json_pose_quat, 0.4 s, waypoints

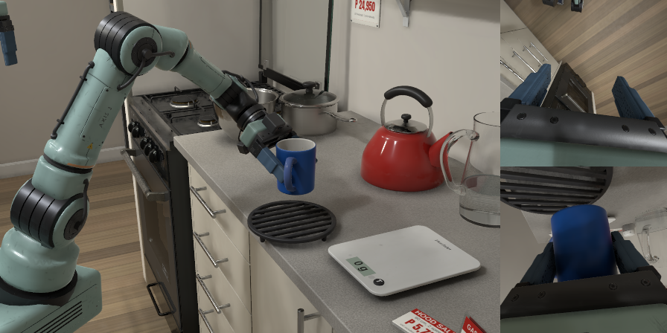R 267 -524 116, -27 -77 -57, 94 -33 0, 80. L 206 173 313, 0 0 -100, 0 100 0, 94. Camera -748 -862 545, 85 37 -37, 39 -92 -3
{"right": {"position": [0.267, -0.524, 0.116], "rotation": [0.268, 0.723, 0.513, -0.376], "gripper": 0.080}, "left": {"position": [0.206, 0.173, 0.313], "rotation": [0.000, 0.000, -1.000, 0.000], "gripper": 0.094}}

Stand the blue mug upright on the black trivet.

{"right": {"position": [0.241, -0.539, 0.080], "rotation": [0.263, 0.730, 0.503, -0.380], "gripper": 0.070}}
